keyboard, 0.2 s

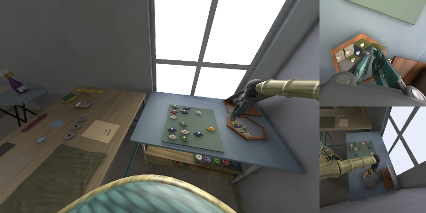R 570 572 559, -1 100 0, 20 0 98, 10. Camera 669, 0 67 75, 100 0 0

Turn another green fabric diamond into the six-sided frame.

> d40 f8 s3 e6 x10
